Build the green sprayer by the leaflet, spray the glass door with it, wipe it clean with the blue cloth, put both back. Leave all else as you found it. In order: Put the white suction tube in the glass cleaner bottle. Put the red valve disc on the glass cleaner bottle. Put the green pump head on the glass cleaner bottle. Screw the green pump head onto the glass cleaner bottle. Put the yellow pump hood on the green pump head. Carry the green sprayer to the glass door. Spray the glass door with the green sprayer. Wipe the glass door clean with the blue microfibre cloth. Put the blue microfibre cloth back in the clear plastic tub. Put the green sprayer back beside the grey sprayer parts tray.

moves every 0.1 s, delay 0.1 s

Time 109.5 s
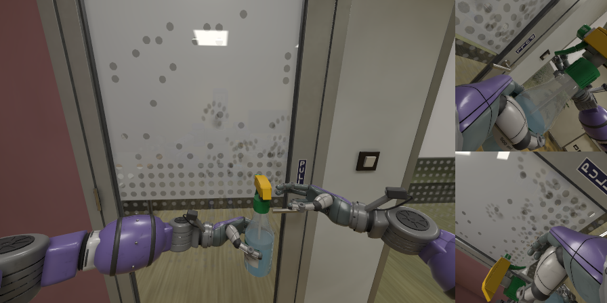C513 R538552339400500496496500600060t515509624i524584626m507585625r490540566e613568248 L523582333582513444444500417061t515489624i520411627m504414625r487412622e412561296 E510513

hold
hold
hold
R499500500t500498500i500502500m500502500
R498500500t500492500i500508500m500508500
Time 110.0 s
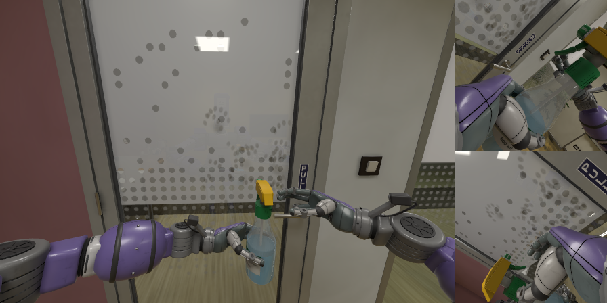C512 R539553338400500496496500600060t515509624i524584626m507585625r490540566e613569247 L524582332582513444443500418061t515489624i520411627m504414625r487412622e413561297 E510512

Rt500490500i500510500m500509500
Rt500493500
hold
R498500499
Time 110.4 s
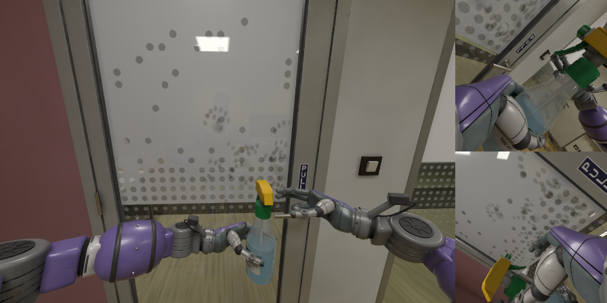C512 R538553339400500497497500600079t515500624i524594626m507593625r490540566e613569248 L524582332582513444443500418061t515489624i520411627m504414625r487412622e413561297 E510512

R488500499
R477501499500499501500
R471501499
R472502499499499501500
